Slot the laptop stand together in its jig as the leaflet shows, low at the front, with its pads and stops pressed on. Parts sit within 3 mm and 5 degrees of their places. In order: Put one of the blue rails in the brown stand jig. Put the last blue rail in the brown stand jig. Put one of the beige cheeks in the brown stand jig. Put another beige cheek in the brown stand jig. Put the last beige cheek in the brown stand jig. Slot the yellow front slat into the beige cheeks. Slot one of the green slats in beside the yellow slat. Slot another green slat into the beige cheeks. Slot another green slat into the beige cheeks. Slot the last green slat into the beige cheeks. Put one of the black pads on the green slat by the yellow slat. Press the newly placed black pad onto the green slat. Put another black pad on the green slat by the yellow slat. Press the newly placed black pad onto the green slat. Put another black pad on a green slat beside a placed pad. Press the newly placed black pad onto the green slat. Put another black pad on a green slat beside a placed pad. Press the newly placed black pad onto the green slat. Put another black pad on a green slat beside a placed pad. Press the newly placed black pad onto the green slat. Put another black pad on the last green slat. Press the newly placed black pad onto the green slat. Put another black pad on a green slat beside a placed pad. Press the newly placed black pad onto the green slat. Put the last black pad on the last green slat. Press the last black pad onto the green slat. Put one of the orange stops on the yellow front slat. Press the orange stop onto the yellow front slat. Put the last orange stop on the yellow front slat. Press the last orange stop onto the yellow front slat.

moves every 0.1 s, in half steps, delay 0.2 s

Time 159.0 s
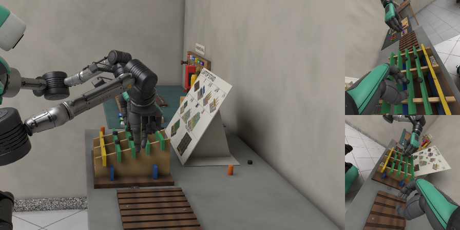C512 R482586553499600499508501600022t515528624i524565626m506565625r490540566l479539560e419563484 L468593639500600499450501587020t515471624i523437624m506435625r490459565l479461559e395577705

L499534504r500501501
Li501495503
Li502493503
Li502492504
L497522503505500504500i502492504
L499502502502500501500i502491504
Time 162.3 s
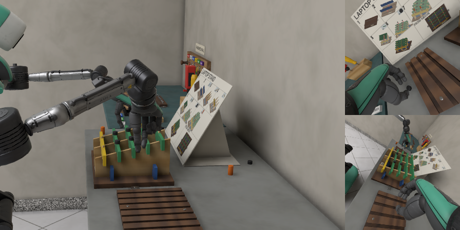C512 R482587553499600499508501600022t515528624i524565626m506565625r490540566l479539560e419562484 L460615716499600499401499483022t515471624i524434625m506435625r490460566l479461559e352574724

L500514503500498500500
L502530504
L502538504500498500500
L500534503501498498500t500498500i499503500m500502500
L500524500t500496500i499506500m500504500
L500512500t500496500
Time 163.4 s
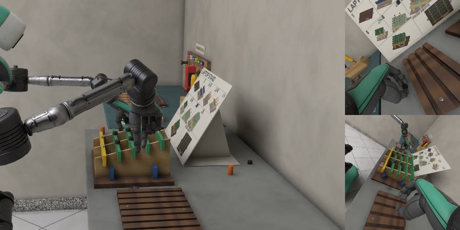C512 R482587553499600499508501600022t515528624i524565626m506565625r490540566l479539560e419562484 L460623717500600500402500481011t515468625i524443626m506441625r490460566l479461559e352576723

L500498500t500496499i500503499m500500499
L501478498500508500500t501491497i499506498m500502498r500500499l500500499
L504452493500516500500t501486496i499508498m500503498r500500497l501500497
L507434470500524500500m500505498e514484502
L513430441500530500500r500500497l501499497
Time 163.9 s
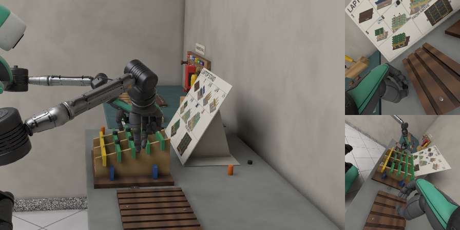C512 R482587553499600499508501600022t515528624i524565626m506565625r490540566l479539560e419563484 L460620716500600500401500485008t515466624i524445626m506443625r490460566l478461559e352575724

L519430414500536500500t502489497r500500497l501499497
L523430397500540500500m500506498r500500497
L527432387500544500500i498507497m500506497r500500497l500500498
L526436381500546500500t502488496r500500497l500500498
L527442377500548500500l500500498
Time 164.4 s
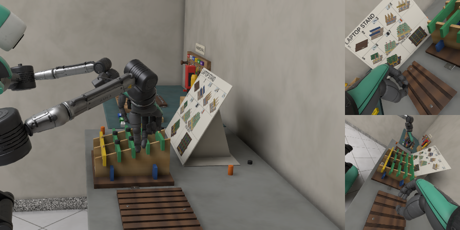C512 R482587553499600499508501600022t515528624i524565626m506565625r490540566l479539560e419563484 L465602698500600500401500515006t515465624i525445626m506443625r490460561l479460554e364574722

L528446375500550500500t502487496r500499498l500499498e588492466
L528452372500550500500e590488458
L528456372500548500500e588488451
L527466374500546500500r499499499l500499499e587490442
L523476381500544500500e580490439
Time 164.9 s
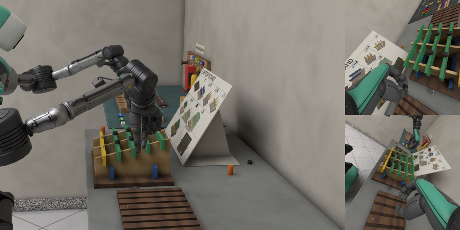C512 R482587553499600499508501600022t515528624i524565626m506565625r490540566l479539560e419563484 L472589666499600501417499555006t515465624i525445625m506443625r490459558l479459552e387572712

L522492396500540500500e564494442
L518506416498536499500t503487496r500499499
L509524445498530499500
L506532471500524500500
L503524490500514500500
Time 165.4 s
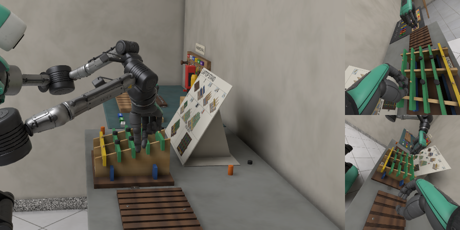C512 R482587553499600499508501600022t515528624i524565626m506565625r490540566l479539560e419563484 L478586639499600501442499582006t515465624i525445625m506443625r490458556l478459551e402572699

hold
hold
hold
hold
L499500502
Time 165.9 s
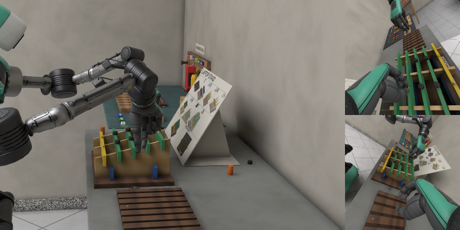C512 R482587553499600499508501600022t515528624i524565626m506565625r490540566l479539560e419563484 L479590637499600501450499586006t516466624i525445626m506444624r490458556l478459551e403573697

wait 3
L500504500
L498508499
L498514499
L498516499
hold
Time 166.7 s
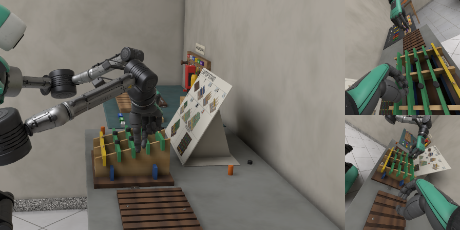C512 R482587553499600499508501600022t515528624i524565626m506565625r490540566l479539560e419563484 L479591637499600501449499586006t516466624i525445626m506444624r490458556l478459551e403574698

hold
L500496500
L500490500t500487496m500504499r500499499
L500490500
hold
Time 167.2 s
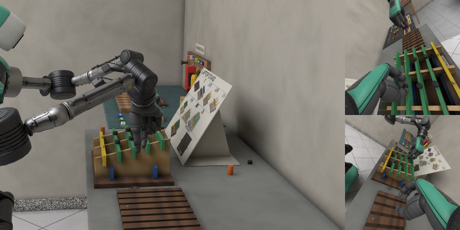C512 R482587553499600499508501600022t515528624i524565626m506565625r490540566l479539560e419563484 L479592637499600501449499586006t516466624i525445625m506444624r490458556l478459551e403574698

hold
hold
L500498500
L502498501t502487496i498508497m499506497
L502504501
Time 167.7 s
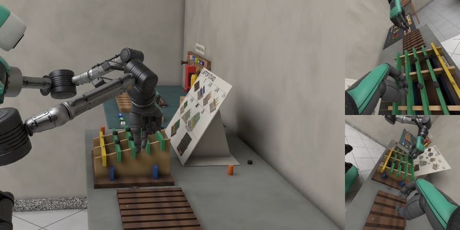C512 R482587553499600499508501600022t515528624i524565626m506565625r490540566l479539560e419563484 L479591637499600501449499586006t515465624i525445625m507443625r490457556l478459551e403574698

L500512500
L498512499
hold
hold
hold
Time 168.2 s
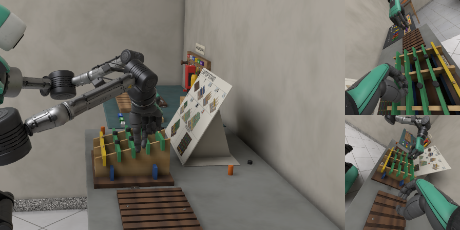C512 R482587553499600499508501600022t515528624i524565626m506565625r490540566l479539560e419563484 L479592637499600501449499586006t515465624i525446625m506444624r490457556l478459551e403575698

Lt501493498i498504499m500502499
Lt500499500i500500501m500500501
Lt500501500i500499500m500499500
Lt500501500i500499499m500498500
Lt500502499i500498499m500497499
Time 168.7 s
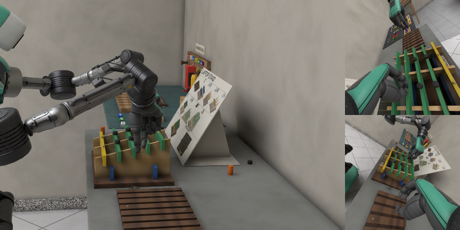C512 R482587553499600499508501600022t515528624i524565626m506565625r490540566l479539560e419563484 L479592637499600501449499586008t515467625i525445626m506443625r490457556l478459551e403575698

Li500497500m500497500
Lt500502500i500497500
Lt500501500m500500501
L499492502t500504500i500493500m500496500r500501502l500501502
L499480504t501502500m500496500r500502506l500502505
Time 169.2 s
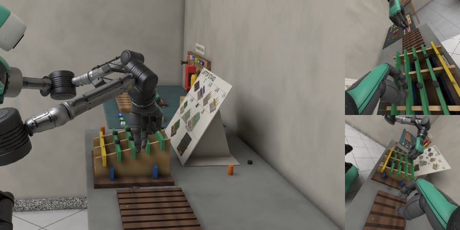C512 R482587553499600499508501600022t515528624i524565626m506565625r490540566l479539560e419563484 L479593637499600501449499586014t514470624i525441625m506440625r490457556l478459551e403575698

L498474512i499495500m500496500r500501505l500501504
L495482525r500501503l501502503
L494496529r500502504l501501504
L495504522
L499514510r500501503
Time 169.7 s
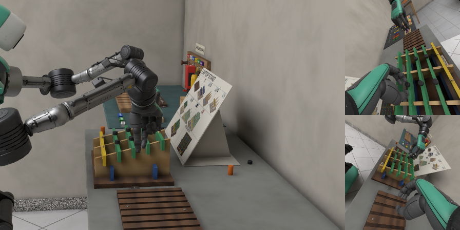C512 R482587553499600499508501600022t515528624i524565626m506565625r490540566l479539560e419563484 L478589641499600501449499586021t515472624i524435625m506435625r490460562l479461556e402574699

L500524503r500500502l500500501
L500528500m500499500l500500501
L500534503i500498501r500499501
L500536503
Li501495502
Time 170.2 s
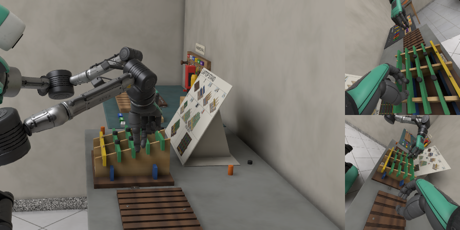C512 R482586553499600499508501600022t515528624i524565626m506565625r490540566l479539560e419562484 L478591642501600499449501586020t515472624i523438624m506435625r490461565l479461559e401575700

L501534506i501494503
Li501493503
Li501492503
L501522506503500503500i501491503
L500502500502500501500i502490504e499492504
L500484500500496500500
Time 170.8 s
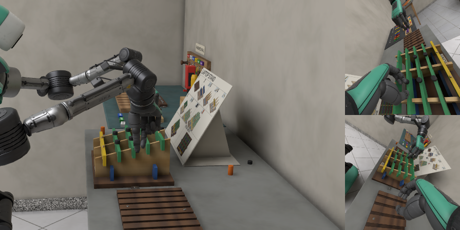C512 R482587553499600499508501600022t515528624i524565626m506565625r490540566l479539560e419563484 L478591641501600498449502586021t515472624i523438624m506434625r490460566l479461559e400576700

L502470504501488498500i501492503
L503464521501476498500i500499500
L504472548503468500500i499505498
L507488579502460501500i499506498
L511502603500456500500
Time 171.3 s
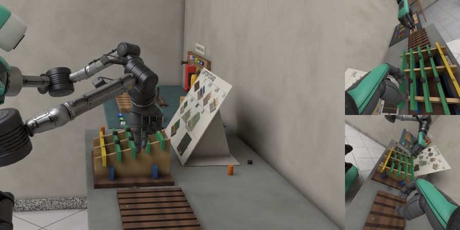C512 R482586553499600499508501600022t515528624i524565626m506565625r490540566l479539560e419563484 L479585646502600499437502578024t515472624i524431627m506434625r490460566l479461559e398572703

L514514618500452500500
L514522626502448501500
L515528629500446503500e455498533
L516534631500444500500e457498529
L516538633500444500500e462502523
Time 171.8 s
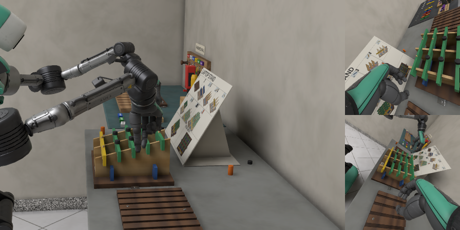C512 R482587553499600499508501600022t515528624i524565626m506565625r490540566l479539560e419563484 L482588676501600500410501544022t515472624i524434626m506434625r490460566l479461559e387572712

L515542632502444501500e472506515
L515544629502444501500e480504509
L516548628502446501500e488506505
L517548626500448500500e497506500
L518552622500450500500
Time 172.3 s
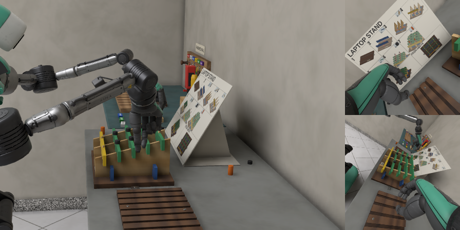C512 R482586553499600499508501600022t515528624i524565626m506565625r490540566l479539560e419563484 L485598706500600500400500500022t515472624i524434626m506434625r490460566l479461559e381573716

L520548613500454500500
L522550602502458501500
L524546587503464500500
L526540569503470500500
L521530546501480498500
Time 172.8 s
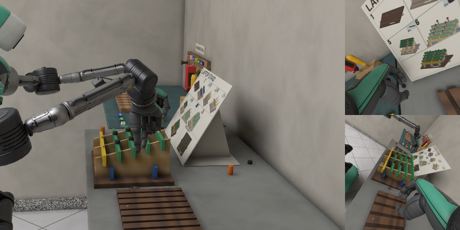C512 R482587553499600499508501600022t515528624i524565626m506565625r490540566l479539560e419563484 L490612738499600499410499457022t515472624i524434626m506434625r490460566l479461559e386575712

L512514520500490500500
hold
hold
hold
hold
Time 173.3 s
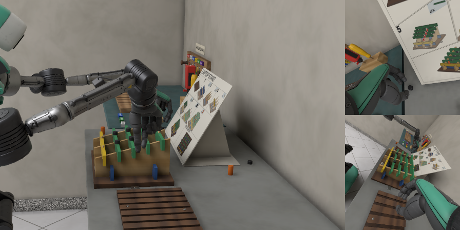C512 R482587553499600499508501600022t515528624i524565626m506565625r490540566l479539560e419563484 L493615744499600499414499448022t515472624i524434626m506434625r490460566l479461559e391575709

hold
L501500498
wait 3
L500510497
L499524494
L499534494
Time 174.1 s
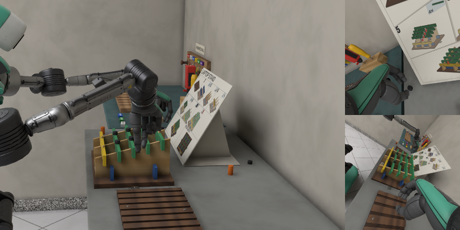C512 R482587553499600499508501600022t515528624i524565626m506565625r490540566l479539560e419563484 L493616744499600499414499449022t515472624i524434626m506434625r490460566l479461559e391575709

L500532497t500498500i500504499m500502500
L500524500t500496500i500506499m500504500
L500512500i500505500
Lt500496500i500504500m500504500
Lt500496500i500504500m500504500
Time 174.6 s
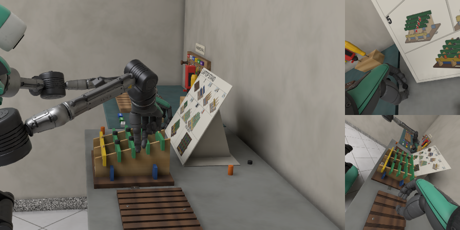C512 R482587553499600499508501600022t515528624i524565626m506565625r490540566l479539560e419563484 L493623743499600499414499449016t515469624i524439625m506437625r490460566l479461559e391578708

Lt500496500i500505500m500504500
Lt500495500i500504500m500504500
L500500500t500499500i500505500m501500500
L500496500500502500500t500495498i499501499m500501499
L500470497500506500500t501490497i499503499m500503498r500500498l500499498
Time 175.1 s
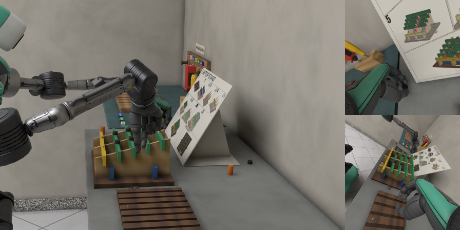C512 R482587553499600499508501600022t515528624i524565626m506565625r490540566l479539560e419563484 L493623743499600499414499449009t515467625i524444626m506442625r490460566l479461559e391578708

L496438489501510498500i499502498m499504498r500500497l501500497
L492416460501516498500l501499497e481472520
L489412429500520500500i499504498m500505498r500500497l501499497
L487416403499524502500r500500497
L485426386499528502500t501491497i499505499m500506498l500500498
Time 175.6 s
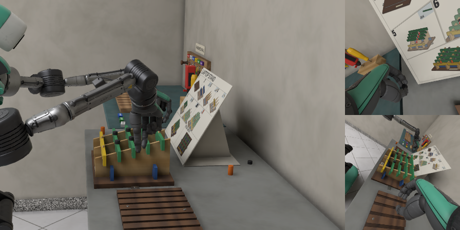C512 R482587553499600499508501600022t515528624i524565626m506565625r490540566l479539560e419563484 L492610738500600500410500456008t515465624i524443625m506441625r490460563l479461556e387573712

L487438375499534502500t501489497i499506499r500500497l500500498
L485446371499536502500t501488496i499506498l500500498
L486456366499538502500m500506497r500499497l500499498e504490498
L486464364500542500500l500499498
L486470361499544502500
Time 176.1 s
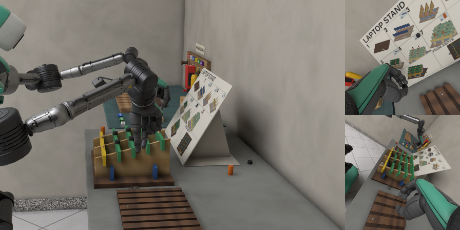C512 R482587553499600499508501600022t515528624i524565626m506565625r490540566l479539560e419563484 L489594708499600500402499482007t515465624i524444625m506441625r491460559l479460553e386571713

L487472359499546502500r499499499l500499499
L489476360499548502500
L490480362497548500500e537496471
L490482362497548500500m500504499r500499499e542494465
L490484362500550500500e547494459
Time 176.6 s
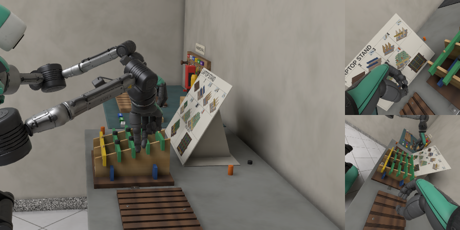C512 R482587553499600499508501600022t515528624i524565626m506565625r490540566l479539560e419563484 L486587676499600501402499518001t515461623i523446624m506444624r490458557l478458551e391571710

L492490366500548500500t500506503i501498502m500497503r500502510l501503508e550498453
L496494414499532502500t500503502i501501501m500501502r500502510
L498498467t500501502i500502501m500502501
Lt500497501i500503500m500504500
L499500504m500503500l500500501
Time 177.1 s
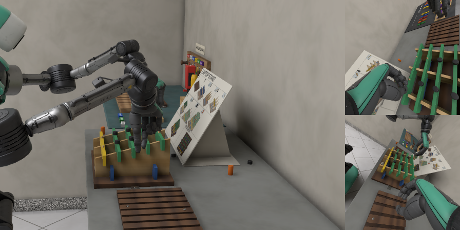C512 R483587553499600499508501600022t515528624i524565626m506565625r490540566l479539560e419563484 L485584643498600501417498555000t515460624i524447625m506446625r490460565l479461558e402569699

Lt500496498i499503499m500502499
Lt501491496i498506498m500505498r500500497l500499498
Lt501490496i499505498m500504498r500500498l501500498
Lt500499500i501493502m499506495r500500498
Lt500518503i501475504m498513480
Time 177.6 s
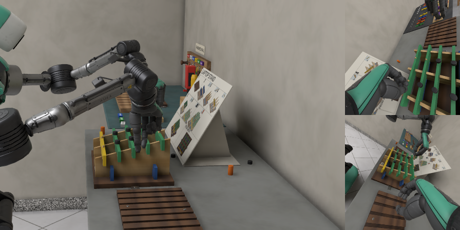C512 R482587553499600499508501600022t515528624i524565626m506565625r490540566l479539560e419563484 L485584644498600500417498555000t515458624i523450625m507450625r490460565l479461558e402570700

Lt498539503i497460503m499512463r500500501
Lt498541501i491454497m500504458r500500502l500500501
L498498499t500535497i491473496m501496473
Lt501522495i494483495l500500501
Lm501498497r500500501l500500501
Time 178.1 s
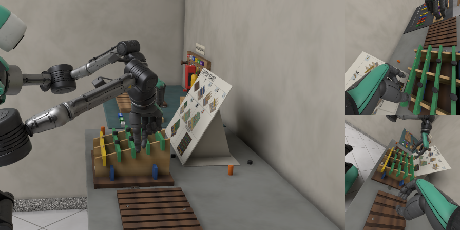C512 R482587553499600499508501600022t515528624i524565626m506565625r490540566l479539560e419563484 L485584644498600500417498555047t514496627i519405627m505461582r490460565l479461558e402570700

L500500500t500506498m501498497
hold
hold
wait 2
L506498502501506498500t500491502i499503501
L513498503504510498500t500485502i499509501
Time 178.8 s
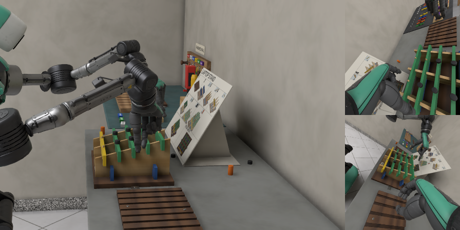C512 R482587553499600499508501600022t515528624i524565626m506565625r490540566l479539560e419563484 L485584644498600500417499555071t515512623i516396624m507456574r490460566l479461559e402570700

L520498504505514497500t500484501i499512501
L523500504507518495500t500488500i500512500
L526500506505522494500t500490500i500510500
L528502510506524492500t500488500i500511500
L528506513506524492500t500487500i500511500
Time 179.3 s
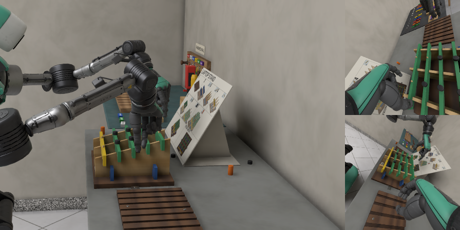C512 R482587553499600499508501600022t515528624i524565626m506565625r490540566l479539560e419563484 L490584645502600504425498566044t515493624i515412625m507456574r490460566l479461559e405569696

L527510512506524492500t500489500i500511500
L524516512506524492500t500491500i500512500
L521522515504524493500t500495500i500508500
L516530516504524493500t501497499i501506499m500500499r500500499
L513534516504524493500t501500500i500503500m499500500r500499500
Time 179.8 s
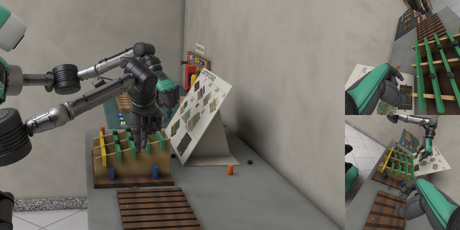C512 R482587553499600499508501600022t515528624i524565626m506565625r490540566l479539560e419563484 L497587648509599508441499581020t515477625i515429626m507457574r490460566l479461559e408569692

L511538515505522494500t500501500i500501500r500499500
L508540515504522495500t500496499i500505499m500500499r500500499
L507542514502522494500t500498500i500502500m500500501r500501500
L508542512502520494500t500498500i500502500m500500501
L509540510501518496500t500495499i501505499m500500499r500500499l500500499
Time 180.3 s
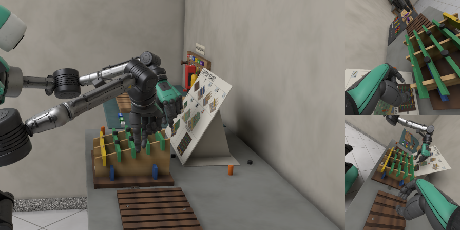C512 R482587553499600499508501600022t515528624i524565626m506565625r490540566l479539560e419563484 L500597652516598508459499591014t515475624i515434625m506457573r490460565l479461559e408573691

L509536510501518496500t499500500i500501500m500499500r500499500l500499500
L509534510501516496500t500496499i500505499m500500499r500500499
L511530506502516494500t500502501i499497501m500500501r500500501l500500501
L512526505502514494500t500501501
L510524503501512496500
